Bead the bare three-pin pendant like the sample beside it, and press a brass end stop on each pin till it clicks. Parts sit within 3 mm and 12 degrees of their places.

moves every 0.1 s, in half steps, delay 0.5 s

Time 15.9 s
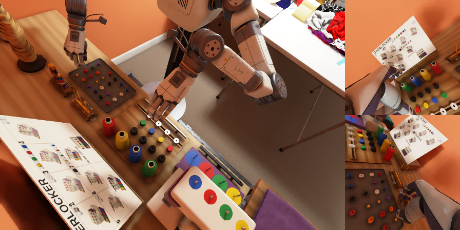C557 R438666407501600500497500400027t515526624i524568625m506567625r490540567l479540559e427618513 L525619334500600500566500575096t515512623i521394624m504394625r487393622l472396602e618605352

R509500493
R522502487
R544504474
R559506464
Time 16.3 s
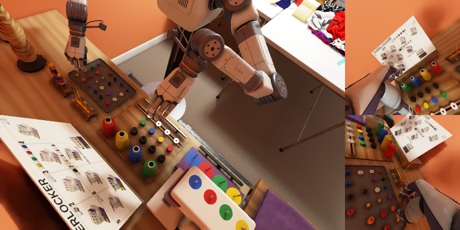C557 R437671406500600500497500400027t515526624i524568625m506567625r490540567l479540559e427619512 L525619334500600500566500575096t515512623i521394624m504394625r487393622l472396602e618604352

R577508452
R586510447
R592514444
R584522449
R561544464
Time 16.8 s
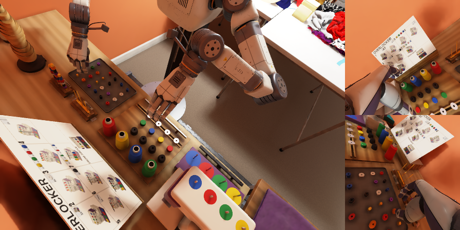C557 R441671404500600500497500400027t515526624i524568625m506567625r490540567l479540559e428621510 L525619334500600500566500575096t515512623i521394624m504394625r487393622l472396602e618604352

R533562480
R511558493
R502540498
R500518500
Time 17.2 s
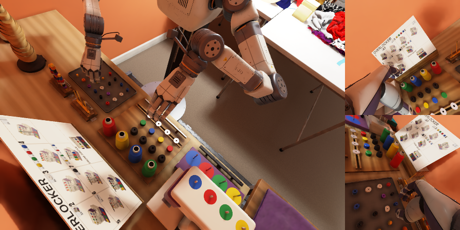C557 R457673394500600500497500400027t515526624i524568625m506567625r490540567l479540559e433629497 L525619334500600500566500575096t515512623i521394624m504394625r487393622l472396602e618604352

hold
hold
hold
hold
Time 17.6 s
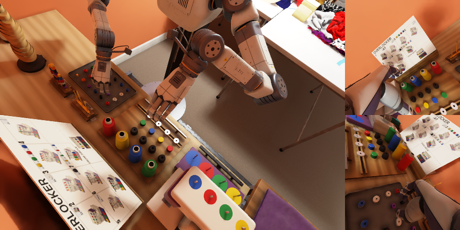C557 R466683389500600500497500400027t515526624i524568625m506567625r490540567l479540559e439636491 L525619334500600500566500575096t515512623i521394624m504394625r487393622l472396602e618604352

R500502500
R500506500
R500512500
R500512500
R500514500
R498512500
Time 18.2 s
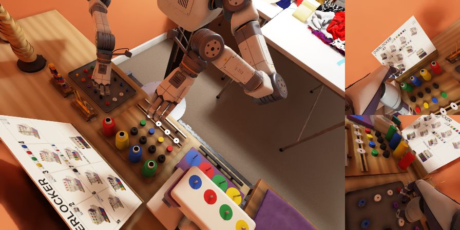C557 R466685389500600500497500400027t515526624i524568625m506567625r490540567l479540559e440636492 L525619334500600500566500575096t515512623i521394624m504394625r487393622l472396602e618604352

R500514500
R500512500
R500514500
R500512500e496498497
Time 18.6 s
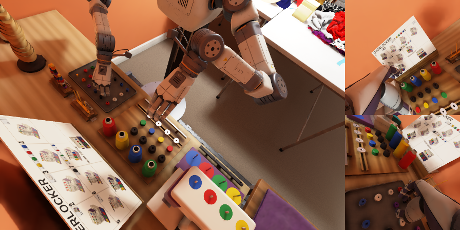C557 R466687389500600500497500400027t515526624i524568625m506567625r490540567l479540559e441637492 L525619334500600500566500575096t515512623i521394624m504394625r487393622l472396602e618604352

R500514500e496498497
R500510500e498500498
Re502502500
R500502500
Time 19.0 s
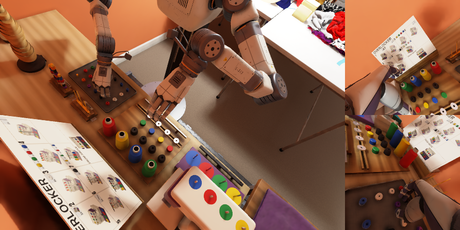C557 R466690388500600500497500400027t515526624i524568625m506567625r490540567l479540559e441638492 L525619334500600500566500575096t515512623i521394624m504394625r487393622l472396602e618604352

R500502500
R500504500
hold
R500504500
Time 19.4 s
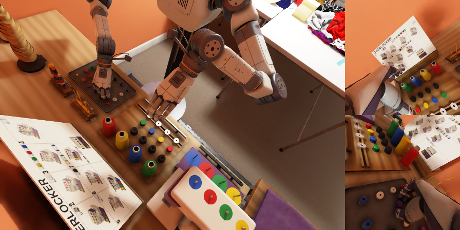C557 R466692388500600500497500400027t515526624i524568625m506567625r490540567l479540559e441638492 L525619334500600500566500575096t515512623i521394624m504394625r487393622l472396602e618605352

hold
R500504502
R500500500
hold
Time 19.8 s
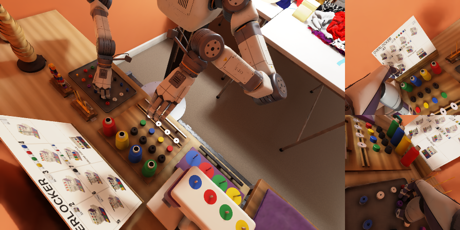C557 R466693388500600500497500400027t515526624i524568625m506567625r490540567l479540559e441638492 L525619334500600500566500575096t515512623i521394624m504394625r487393622l472396602e618605352

hold
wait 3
Rt500505500i500495500m500495500
hold
Rt500505500i500495500m500495500
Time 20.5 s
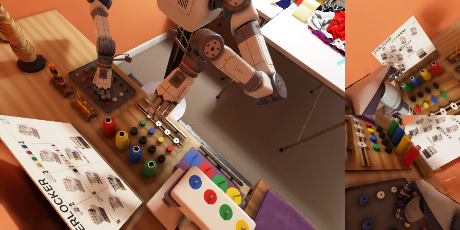C557 R466693388500600500497500400026t515526624i524568625m506567625r490540567l479540559e442638492 L525619334500600500566500575096t515512623i521394624m504394625r487393622l472396602e618605352

Rt500504500i500495500m500495500
Rt500504500i500495500m500495500
Rt500504500i500495500m500494500
Rt500499500i500494500m500494500
Rt500504499i499498499m500498499r500500499
Rt501509497i499498498m500498498r500500497l500500498
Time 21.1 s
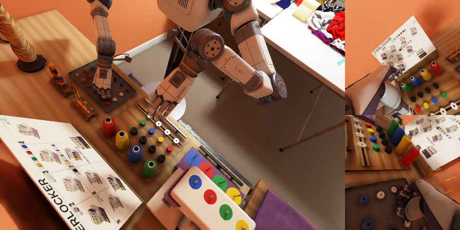C557 R466693388500600500497500400016t515531624i524562625m506562626r490540567l479540559e442638492 L525619334500600500566500575096t515512623i521394624m504394625r487393622l472396602e618605352

Rt501510497m500499498
Rt501510497i500496499m500497498r500500497l501500497
Rt501508498i499495499r500500497
R500498500i499494499m500496499r500500497l500500498
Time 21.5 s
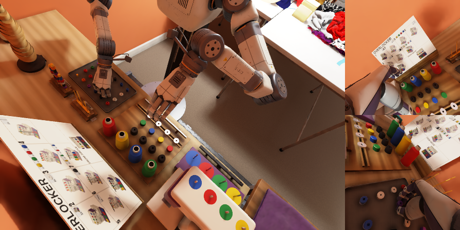C557 R466693388500600500497500400011t515531625i524557626m506556626r490540567l479540559e442638492 L525619334500600500566500575096t515512623i521394624m504394625r487393622l472396602e618605352

R500488502r500500497l500500498
R498474500
R498448500r500501498l500501498
R495424495
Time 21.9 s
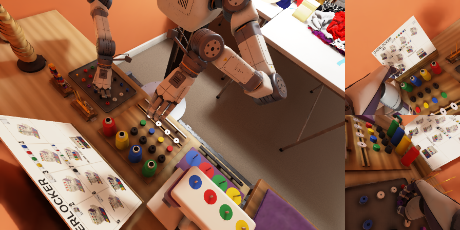C557 R466693388500600500497500400008t515535624i524559625m506557625r490540563l479540556e442638492 L525619334500600500566500575096t515512623i521394624m504394625r487393622l472396602e618605352

R479408489
R462406481r500501499l500501499
R445410472502500500500
R436414467
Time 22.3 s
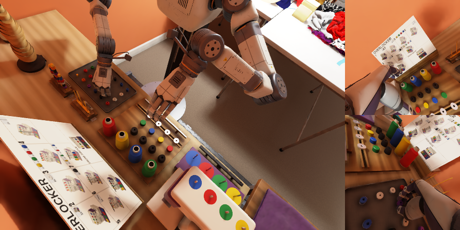C557 R466691389500600500497500400008t515534624i524558626m506557626r490540560l479540554e441637492 L525619334500600500566500575096t515512623i521394624m504394625r487393622l472396602e618605352

R432416466r499501499
R430422464
R428438452
R430466440
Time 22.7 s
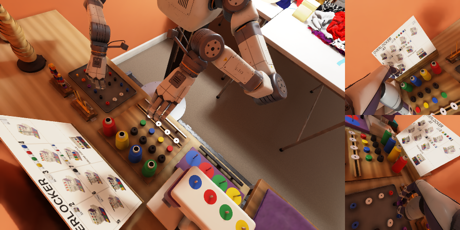C557 R461672386500600500497500400008t515534624i524558626m506557626r490541558l478541553e436632490 L525619334500600500566500575096t515512623i521394624m504394625r487393622l472396602e618605352

R441508443
R461544458e510500471
R481554479
R493540493
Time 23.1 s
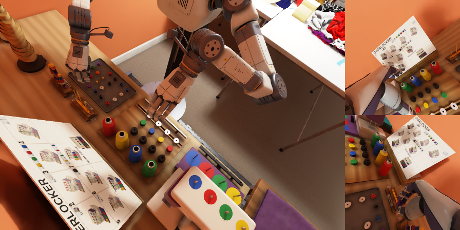C557 R447656379500600500497500400008t515534624i524558626m506557626r490542558l478542552e430623484 L525619334500600500566500575096t515512623i521394624m504394625r487393622l472396602e618605352

R500520500
hold
hold
R500502500
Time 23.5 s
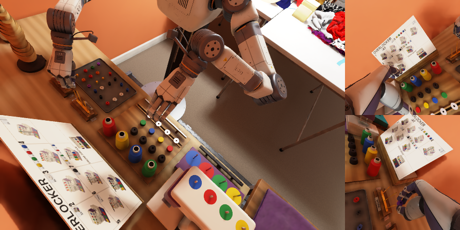C557 R437659369500600501497501400008t515534624i524558626m506557626r489542557l478542552e431619475 L525620334500600500566500575096t515512623i521394624m504394625r487393622l472396602e618605352

R500506500
R500510502
R500510502
R500510500
R500508500
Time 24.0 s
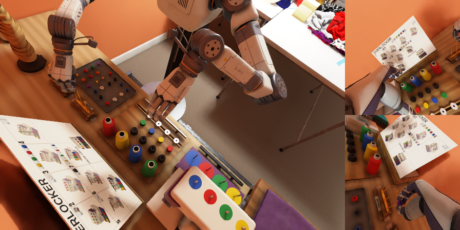C557 R437663369500600500497500400008t515534624i524558626m506557626r489542557l478542552e432621475 L525619334500600500566500575096t515512623i521394624m504394625r487393622l472396602e618605352

R500508500
R500506500
R500506500
R500508500
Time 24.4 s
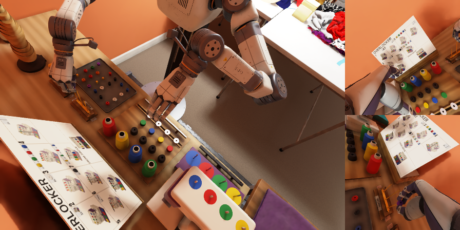C557 R436664369500600500497500400008t515534624i524558626m506557626r489542557l478542552e432621475 L525619334500600500566500575096t515512623i521394624m504394625r487393622l472396602e618605352

R500510500
Rt502508498
hold
hold
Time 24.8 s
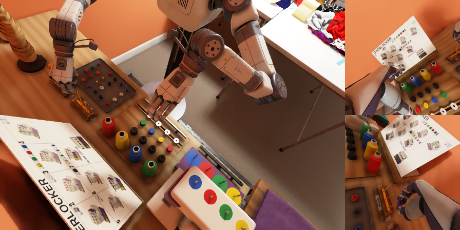C557 R436666369500600500497500400008t515534624i524558626m506557626r489542557l478542552e432622475 L525619334500600500566500575096t515512623i521394624m504394625r487393622l472396602e618605352

R500512500
R500526500
R500544500
R500554500
